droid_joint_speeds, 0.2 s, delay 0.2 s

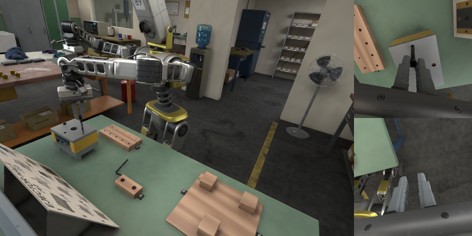R joints 88 72 -61 112 -80 115 29, 365 -340 292, 0 0 -100, 23 -97 0, 17. L joints 103 23 -100 83 103 -86 137, 493 83 209, 0 0 -100, 98 -20 0, 12. Torso joints 466. Base. Camera 667 821 590, -62 -63 -47, -74 66 9

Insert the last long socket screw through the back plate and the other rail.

[0.00, 0.00, 0.00, 0.00, 0.00, 0.00, 0.00, 0.84, -0.07, 0.00, -0.03, 0.04, -0.06, 0.07, 0.04, 1.00, 0.000, 0.000, 0.000, 0.00]
